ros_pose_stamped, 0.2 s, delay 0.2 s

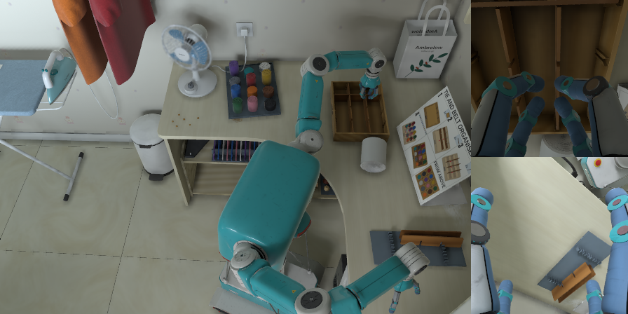R 480 -144 294, 0 0 -100, -21 98 0, 126, tips 0 -73 123, 72 0 123, 0 72 123, -72 0 123. L 179 757 139, 1 -1 -100, 43 90 -1, 19, tips 0 16 123, 16 0 123, 0 -16 123, -16 0 123. Base. Camera 317 -709 1621, -30 50 -81, 90 43 -7
right_pose: {position: {x: 0.4797, y: -0.1439, z: 0.2941}, orientation: {x: 0.107, y: -0.994, z: 0.001, w: 0.002}}
right_gripper: {position: 0.1261}
right_thumb: {thumb_x: 0.0000, thumb_y: -0.0726, thumb_z: 0.1232}
right_index: {index_x: 0.0724, index_y: 0.0000, index_z: 0.1233}
right_middle: {middle_x: 0.0000, middle_y: 0.0724, middle_z: 0.1233}
right_ring: {ring_x: -0.0724, ring_y: 0.0000, ring_z: 0.1233}
left_pose: {position: {x: 0.1795, y: 0.7565, z: 0.1393}, orientation: {x: 0.221, y: 0.975, z: -0.004, w: 0.006}}
left_gripper: {position: 0.0191}
left_thumb: {thumb_x: 0.0000, thumb_y: 0.0162, thumb_z: 0.1233}
left_index: {index_x: 0.0162, index_y: 0.0000, index_z: 0.1227}
left_middle: {middle_x: 0.0000, middle_y: -0.0163, middle_z: 0.1233}
left_ring: {ring_x: -0.0163, ring_y: 0.0000, ring_z: 0.1232}
base: {forward: 0.0000, left: 0.0000, turn_left: 0.000}

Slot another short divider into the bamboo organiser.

right_pose: {position: {x: 0.4798, y: -0.1438, z: 0.2940}, orientation: {x: 0.107, y: -0.994, z: 0.001, w: 0.002}}
right_thumb: {thumb_x: 0.0000, thumb_y: -0.0725, thumb_z: 0.1232}
right_middle: {middle_x: 0.0000, middle_y: 0.0723, middle_z: 0.1233}
right_ring: {ring_x: -0.0723, ring_y: 0.0000, ring_z: 0.1233}
left_pose: {position: {x: 0.2439, y: 0.6718, z: 0.1389}, orientation: {x: 0.217, y: 0.976, z: -0.004, w: 0.005}}
left_gripper: {position: 0.0190}
left_thumb: {thumb_x: 0.0000, thumb_y: 0.0161, thumb_z: 0.1229}
left_index: {index_x: 0.0163, index_y: 0.0000, index_z: 0.1227}
left_middle: {middle_x: 0.0000, middle_y: -0.0162, middle_z: 0.1233}
left_ring: {ring_x: -0.0162, ring_y: 0.0000, ring_z: 0.1236}
